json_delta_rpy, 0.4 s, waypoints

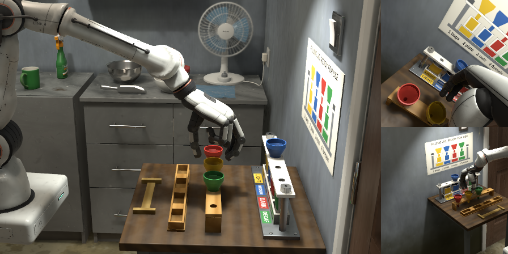R 654 99 125, 0 0 -100, 100 9 0, 65, tips 21 23 177, 34 109 178, 9 110 178, -14 57 93, -30 56 84. Base. Camera 754 -1206 694, -12 93 -35, 99 13 1

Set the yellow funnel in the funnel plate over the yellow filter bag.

{"arm": {"position": {"x": 0.4, "y": -0.8, "z": -24.7}, "rotation": {"roll": 0.0, "pitch": -0.4, "yaw": 0.0}, "thumb": {"thumb_x": 0.2, "thumb_y": -0.4, "thumb_z": 0.0}, "index": {"index_x": 0.0, "index_y": -0.4, "index_z": 0.0}, "middle": {"middle_x": 0.0, "middle_y": -0.5, "middle_z": 0.0}, "ring": {"ring_x": -0.1, "ring_y": 0.2, "ring_z": -0.4}, "little": {"little_x": 0.4, "little_y": 0.1, "little_z": 0.0}}}
